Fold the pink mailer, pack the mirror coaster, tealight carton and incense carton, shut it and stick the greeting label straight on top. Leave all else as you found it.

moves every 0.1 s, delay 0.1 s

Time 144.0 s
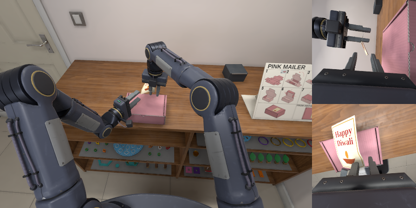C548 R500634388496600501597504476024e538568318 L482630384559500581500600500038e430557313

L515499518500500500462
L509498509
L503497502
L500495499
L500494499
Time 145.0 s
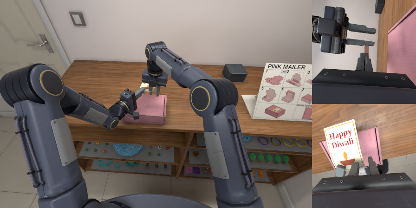C548 R500634388496600500597504476024e538568318 L487628392559500581500600500000e434558315

R504498498
R508498498
R512499498 L500500499
R515499498
R518498498
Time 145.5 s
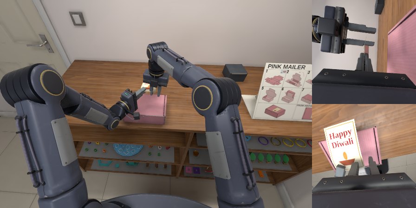C548 R501634387495600500597505476026e539567317 L488627392560500580500600500000e434558315

R522499498
R525499499500500499500
R528499499500500498506
R526499500
hold
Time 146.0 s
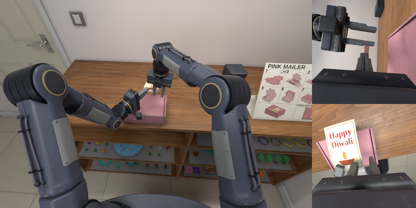C548 R505634386494600500597506476029e543564316 L492627391562499578501600501000e435558316

hold
hold
hold
hold
R508499502
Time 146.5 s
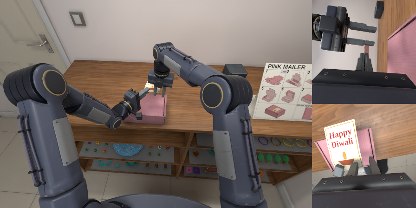C548 R506634386494600500597506477029e544564316 L492627391563499578501600501000e435558316

R497499503
R490499502
R488497502
R490493501501502500510
R493489500
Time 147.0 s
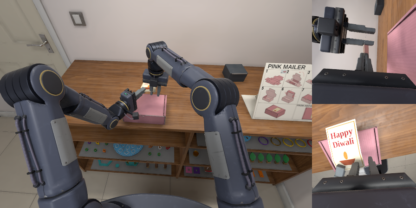C548 R500633388496600500597503477023e538568318 L487628392561500580500600500000e433558315

R495486499
R494485499500501501495
R495485499
R497486499
R499488499
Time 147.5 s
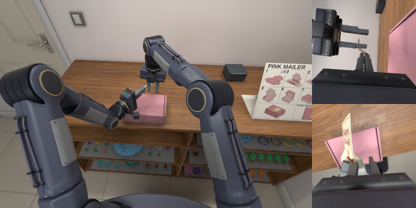C548 R498628388496600499597503476025e536569318 L487627392559498580501600501001e434557315

hold
hold
R503493499501500501500
hold
hold
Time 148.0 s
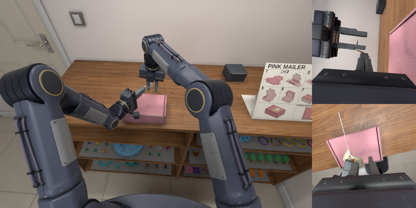C548 R498627388497600500597503476025e535569318 L488626392560498580501600501000e434557315

hold
R505503499
R509511499
R513514499
R516513498
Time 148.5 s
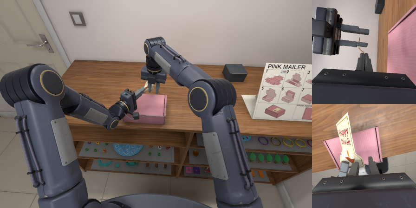C548 R500630388496600500597504476025e537568317 L487628392560499580500600500000e434558315

R518508497
R521503497500502500500
R519501497500514499500
R517500496500529498500
R515499497500538498500
